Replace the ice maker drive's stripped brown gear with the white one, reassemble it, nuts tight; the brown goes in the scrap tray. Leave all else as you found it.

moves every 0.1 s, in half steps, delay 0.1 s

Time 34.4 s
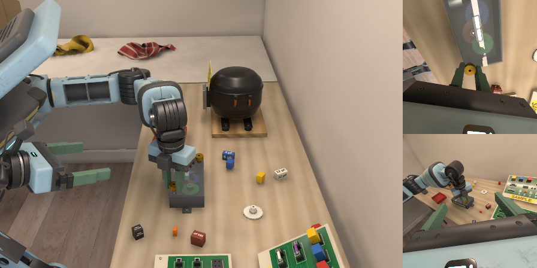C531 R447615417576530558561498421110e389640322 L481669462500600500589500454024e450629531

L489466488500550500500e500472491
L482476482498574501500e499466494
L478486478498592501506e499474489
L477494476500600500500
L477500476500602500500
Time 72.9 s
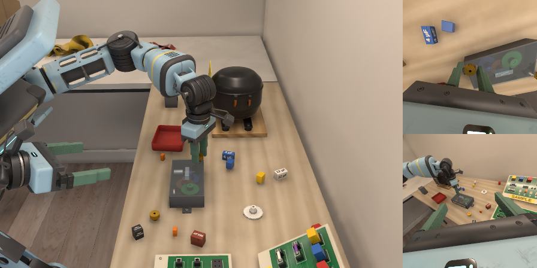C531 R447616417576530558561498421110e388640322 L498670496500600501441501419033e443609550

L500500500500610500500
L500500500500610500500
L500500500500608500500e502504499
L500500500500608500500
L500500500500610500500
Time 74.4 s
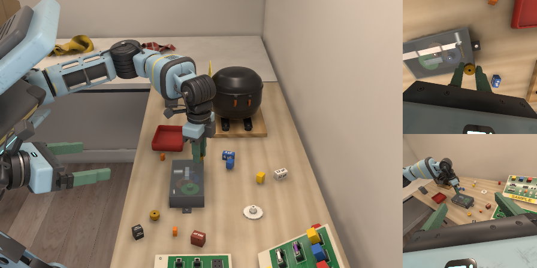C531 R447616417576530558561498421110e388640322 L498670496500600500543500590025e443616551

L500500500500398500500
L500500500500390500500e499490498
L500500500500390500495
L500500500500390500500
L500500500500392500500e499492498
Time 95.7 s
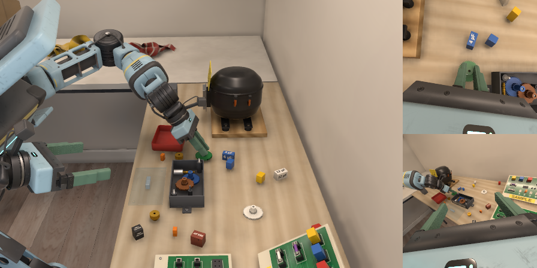C531 R447615417576530558561498421110e388640322 L503678515557582490483500401016e424616579

hold
hold
L500502500500500500516
hold
hold
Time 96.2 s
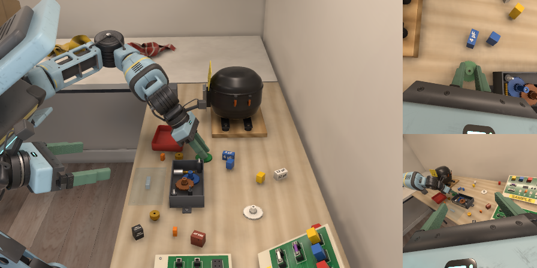C531 R447615417576530558561498421110e388640322 L503680515556582490483500401030e425617579

hold
L500486500e499488498
L500464500
L496440493500502500500
L492424479500504500500
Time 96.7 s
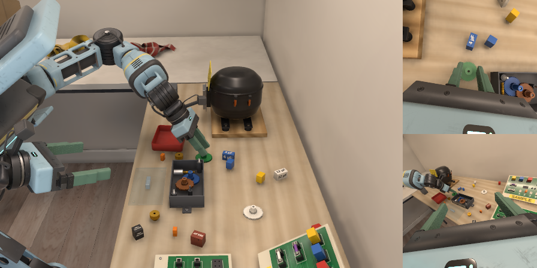C531 R447615417576530558561498421110e388640322 L503674515556582490483500401032e424615579

L484430454501510502493
L473458424502518504500e520468470
L467484403502522504500e529472461
L463498396501524502500e535480453
L464504397501524502500e535486453
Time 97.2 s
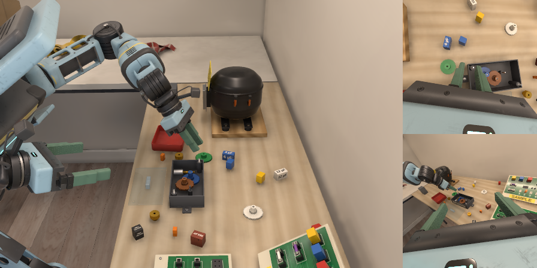C531 R447616417576530558561498421110e388640322 L498662500553583484472500404025e427608573

L464508402499522503500e535488449
L472524422498518501500
L483548457500510500500
L494554483500504500500
L498544496
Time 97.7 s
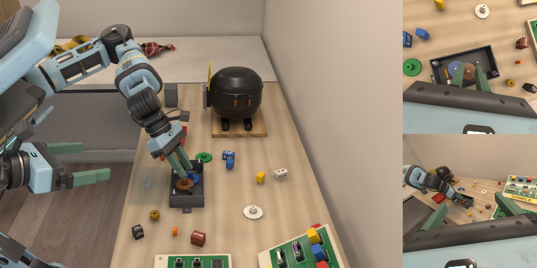C531 R447616417576530558561498421110e388640322 L489670477549584476455501411025e436607562

L500526500
hold
L501502502
L501500502500500500475
hold
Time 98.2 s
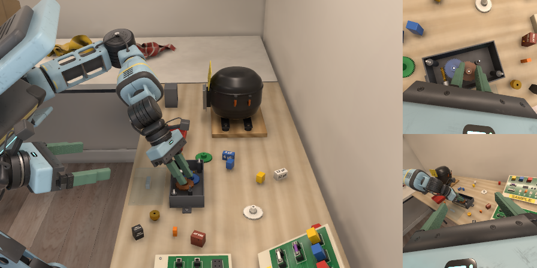C531 R447615417576530558561498421110e388640322 L490674477549584475455500411025e437611561

hold
hold
hold
hold
L500480500
L500458500e492476502
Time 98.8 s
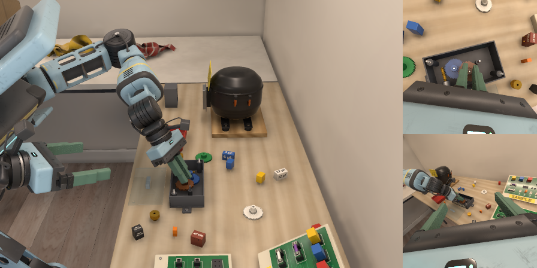C531 R447616417576530558561498421110e388640322 L490674477549584476455500411011e437611561

L499446503e488470504
L498444510500498500500e485472510
L495452530501492502500
L489464550501488502500
L482480576501482502500
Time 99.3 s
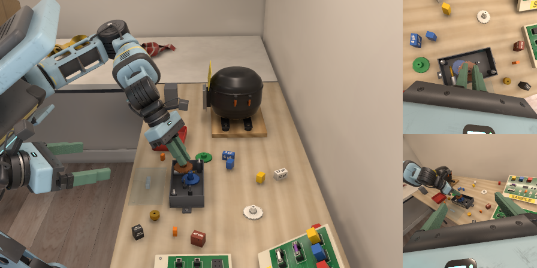C531 R447615417576529558561498421110e388640322 L489661482549584477458500409011e434604564

L478492598501476502500
L476500608501474502500
L477502606501474502500
L476502608501474502500
L476500608502474499500
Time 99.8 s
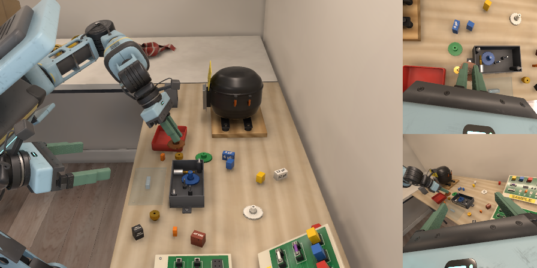C531 R447615417576529558561498421110e388640322 L482659509552585489480499402011e420609581

L476498608501474497500e428550557
L477504606502474499500
L481528595502476499500
L484550575499482498500
L489566544499490498500
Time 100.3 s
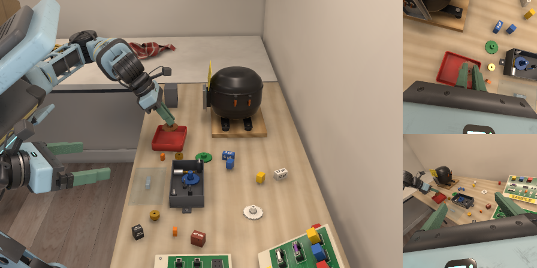C531 R447615417576529558561498421110e388640322 L476663536554584501503500400011e400621595

L496566513
L500554500
L499538498
L500518500
hold
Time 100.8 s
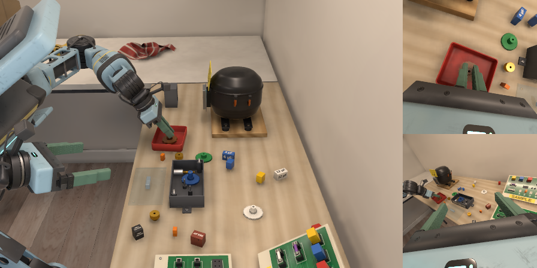C531 R447616417576530558561498421110e388640322 L475677540555584503505500400011e396626598

L500500500
hold
L500500500500500500514
hold
hold
hold
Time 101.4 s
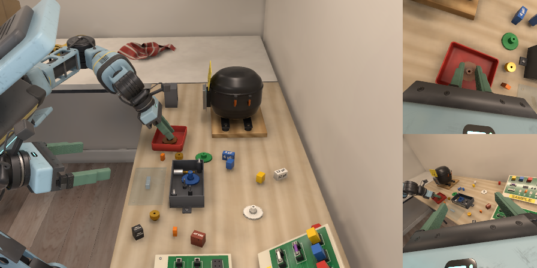C531 R447615417576530558561498421110e388640322 L475677540555583503505500400025e395627598

L500496500
L500476500
L503454496
L512434483500502500500
L523428466501506502510
L540450442501512502500e562458468
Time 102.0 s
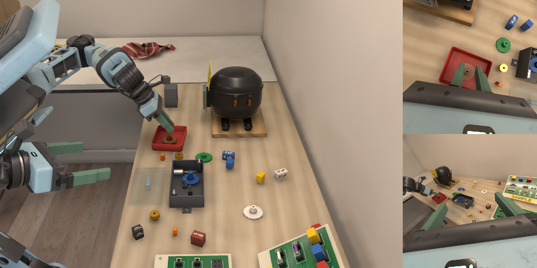C531 R447615417576530558561498421110e388640322 L476668539555583502505500400025e397625597

L554480421500516500500e577456457
L560496411500516500500e583462447
L560502409498516501500e580472442
L560502409497516499500e574476438
L559500412499518498500
